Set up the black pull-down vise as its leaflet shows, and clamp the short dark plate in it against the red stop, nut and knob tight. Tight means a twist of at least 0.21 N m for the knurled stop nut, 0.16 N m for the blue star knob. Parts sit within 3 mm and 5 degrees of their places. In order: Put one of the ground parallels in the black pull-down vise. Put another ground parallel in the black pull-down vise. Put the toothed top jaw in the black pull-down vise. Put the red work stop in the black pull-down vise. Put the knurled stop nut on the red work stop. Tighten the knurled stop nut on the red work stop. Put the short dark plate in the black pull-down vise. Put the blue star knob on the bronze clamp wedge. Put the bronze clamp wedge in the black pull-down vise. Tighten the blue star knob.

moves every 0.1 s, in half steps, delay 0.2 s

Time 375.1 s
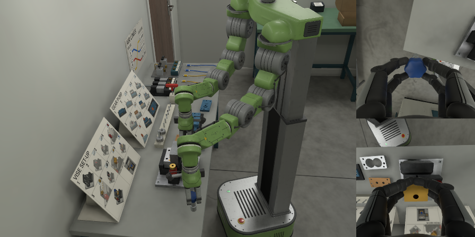C537 R493756541500600501486501401000t518491639i518502636m482533647r482468646e533711605 L498751454500600500488500599027t519521645i518478645m482480645r482520645e548697513

Rt500487505i500517507m500483496r500516497 Li502542474m502540477r502462479
R501498502t500490503i500514505m500482495r500518495 Li502542474m502540477r502462479
Rt500507497i500490495m500464487r500536487 Li502542474m502540477r502462479
Rt500522489i500472483m500451476r500549476 Li502542474m502540477r502462479
Li502542474m502540477r502462479
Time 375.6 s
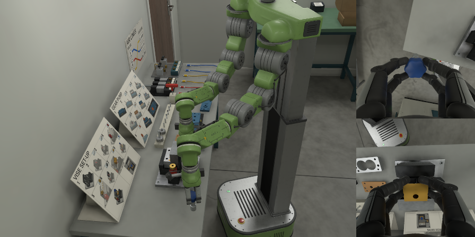C537 R493764541500600500486500401020t518480643i518516643m482533647r482467647e534715606 L498751455500600500488500599027t519521645i518478645m482480645r482520645e548697513

Rt500509495i500488493m500452476 Li502542474m502540477r502462479
Rt500502499i500496499m500459483r500541483 Li502542474m502540477r502462479
Rt500496502i500505503m500468489r500532489 Li502542474m502540477r502462479
Rt500490504i500513506m500478494r500522494 Li502542474m502540477r502462479
Rt500485506i500521508m500489498r500511498 Li502542474m502540477r502462479
Rt500498500i500503501m500473491r500528491 Li502542474m502540477r502462479
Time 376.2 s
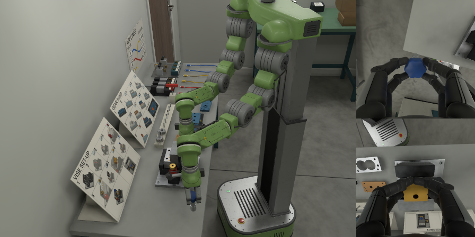C537 R493764541500600499486499401000t518489640i518504638m482533647r482467647e534715606 L498751455500600500488500599027t519521645i518478645m482480645r482520645e548697513

R501496504t500516492i500479488m500456480r500544480 Li502542474m502540477r502462479
R498498506502498501500t500523489i500470482m500451476r500549476 Li502542474m502540477r502462479
R498500506t500514494i500480489r500548477 Li502542474m502540477r502462479
R499500504t500506498i500492497m500455480r500545480 Li502542474m502540477r502462479
R501500504t500499501i500500502m500464486r500536487 Li502542474m502540477r502462479
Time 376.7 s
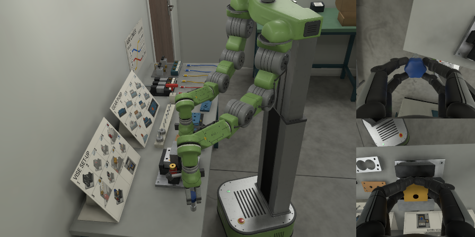C537 R492764541500600500486500401000t518491638i518502636m482532647r482467646e534714606 L498751454500600500488500599027t519521645i518478645m482480645r482520645e548697513

R501500502t500493503i500509505m500473492r500527492 Li502542474m502540477r502462479
R503500503t500487504i500517506m500483496r500517496 Li502542474m502540477r502462479
R503500503t500490504i500514505m500482496r500518496 Li502542474m502540477r502462479
R503500505t500507497i500491495m500464486r500536487 Li502542474m502540477r502462479
R503500505t500522490i500472484m500451476r500549477 Li502542474m502540477r502462479
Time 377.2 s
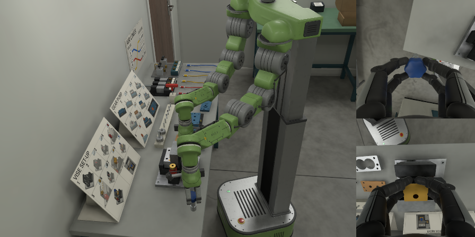C537 R492765541500600501487501401010t518484642i518510641m482533647r482467647e533715606 L498751454500600500488500599027t519521645i518478645m482480645r482520645e548697513

R503500503 Li502542474m502540477r502462479
R503500503t500509495i500487493r500548477 Li502542474m502540477r502462479
R501498502t500503499i500496499m500459483r500541483 Li502542474m502540477r502462479
Rt500496501i500505503m500468489r500532489 Li502542474m502540477r502462479
Rt500490504i500513506m500478494r500522494 Li502542474m502540478r502462480
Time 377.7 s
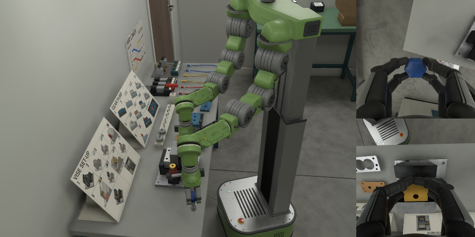C537 R492767541500600500487501401000t518491639i518502636m482532647r482467647e533715606 L498751454500600500488500599027t519521645i518478645m482480645r482520645e548697513

Rt500484505i500521508m500488498r500511498 Li502542474m502540478r502462480
Rt500498501i500503501m500472492r500527492 Li502542474m502540477r502462479
R503500503t500516493i500479488m500456481r500544481 Li502542474m502540477r502462479
R503512503t500523489i500470482m500451476r500549476 Li502542474m502540477r502462479
R503524503t500515492i500480488m500452476 Li502542474m502540477r502462479
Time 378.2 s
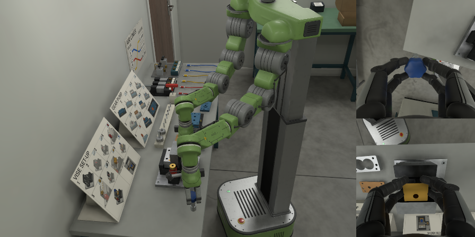C537 R492767541500600500487500401017t518482643i518514642m482533647r482467647e533715606 L498751454500600500488500599027t519521645i518478645m482480645r482520645e548697513

R503534505t500506497i500492497m500455479r500545480 Li502542474m502540477r502462479
R501534504t500499501i500501502m500464486r500536486 Li502542474m502540477r502462479
R501526504t500493503i500509505m500473492r500527492 Li502542474m502540477r502462479
R501514502t500487505i500517507m500483496r500517496 Li502542474m502540477r502462479
R501510502t500490503i500514505m500482495r500518495 Li502542474m502540477r502462479
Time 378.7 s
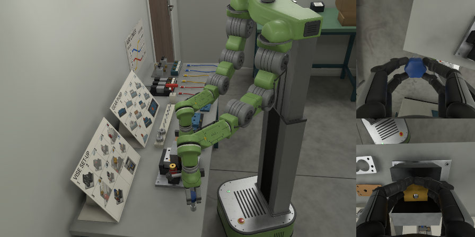C537 R492776541501600501486501401000t518490640i518503638m482532647r482467647e534718606 L498751454500600500488500599027t519521645i518478645m482480645r482520645e548697513

R501504504t500507497i500491495m500464486r500536487 Li502542474m502540477r502462479
R501502504t500521490i500472483m500452476r500549476 Li502542474m502540477r502462479
R501502504t500519491i500474485 Li502542474m502540478r502462479
Rt500509495i500487493r500548477 Li502542474m502540478r502462479
Ri500489495m500453477 Li502542474m502540477r502462479
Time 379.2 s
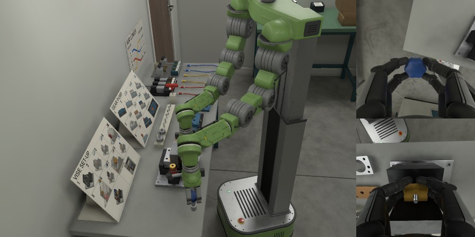C537 R492778541500600500486500401000t518491639i518503637m482532646r482467646e534719606 L498751455500600500488500599027t519521645i518478645m482480645r482520645e548697513

Rt500509496i500488495 Li502542474m502540477r502462479
Ri500488494 Li502542474m502540477r502462479
Li502542474m502540478r502462479
Rt500506497i500492496m500457481r500544481 Li502542474m502540478r502462479
Rt500500499i500501500m500465487r500536487 Li502542474m502540478r502462479
Rt500493502i500509504m500475492r500526492 Li502542474m502540477r502462479
Rt500487505i500518507m500485497r500516497 Li502542474m502540477r502462479
Rt500482506i500525508m500495500r500505500 Li502542474m502540478r502462479
Rt500499500i500501500m500476493r500524493 Li502542474m502540478r502462479
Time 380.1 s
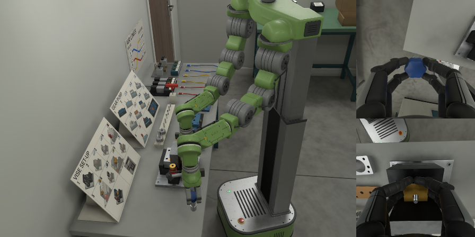C537 R492778541500600500486500401009t518485642i518510641m482533646r482467646e534719606 L498751455500600500488500599027t519521645i518478645m482480645r482520645e548697513

Rt500514494i500478489m500459483r500542483 Li502542474m502540478r502462479
Rt500522489i500468482m500451476r500549476 Li501542474m502540478r502462479
Rt500517492i500477487m500452477r500548477 Li501542474m502540478r502462479
Rt500510496i500488494 Li501542474m502540478r502462479
Li501542474m502540478r502462479
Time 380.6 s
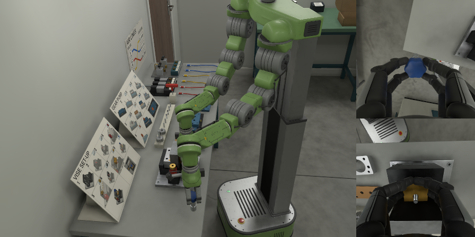C537 R492778541500600500486500401000t518491639i518502636m482532646r482467646e534719606 L498751454500600500488500599027t519521645i518478645m482480645r482520645e548697513

Li501542474m502540478r502462479
Ri500487493 Li501542474m502540478r502462479
R501498502 Li501542474m502540478r502462479
Rt500509495i500488493 Li501542474m502540478r502462479
Rt500508495 Li501542474m502540478r502462479
Ri500489493 Li501542474m502540478r502462479
Li501542474m502540478r502462479
Rt500506496i500492495m500455480r500545480 Li501542474m502540478r502462479
Rt500499499i500500499m500463486r500537486 Li501542474m502540478r502462479
Rt500493502i500509504m500472492r500528492 Li501542474m502540478r502462479
Rt500487504i500518507m500482496r500518496 Li501542474m502540478r502462479
Rt500487505i500518507m500485497r500515497 Li501542474m502540478r502462479
Rt500486504i500519505m500493499r500508499 Li501542474m501540478r502462479
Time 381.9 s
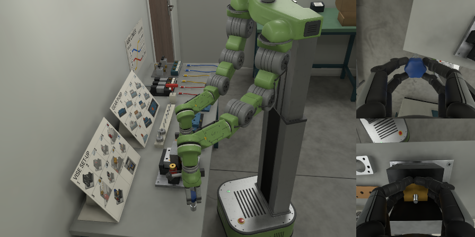C537 R492778541500600500486500401010t518484642i518510641m482533646r482467646e534719606 L498751455500600500488500599027t519521645i518478645m482480645r482520645e548697513

Rt500481504i500522504m500503500r500498500 Li501542474m501540478r502462479
Rt500480503i500523503m500507500r500495500 Li501542474m501540478r502462479
Rt500483502i500521503m500508500r500494500 Li501542474m501540478r502462479
Rt500488501i500517502 Li501542474m501540478r502462479
Ri500514501m500502500r500498500 Li501542474m501540478r501462479
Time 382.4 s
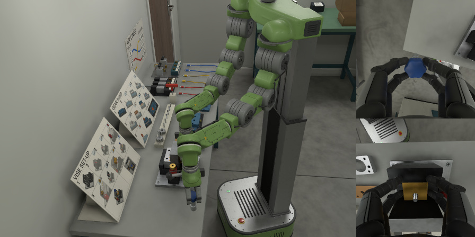C537 R492777541500600500487500401053t519463646i518532645m482537647r482462647e533718606 L498751455500600500488500599027t519521645i518478645m482480645r482520645e548697513

Rt500499500i500513501 Li501542474m501540478r501462479
R503502503t500505499i500497500m500493499r500507499 Li501542474m501540478r501462479
R503490503t500516498i500478497m500478496r500522496 Li501542474m501540478r501462479
R503468503t500526495i500462490m500465490r500536490 L502496509i501542474m501540478r501462479
R503438505t500498501i500505501m500507501r500494501 L500496521i501542474m501540478r501462479
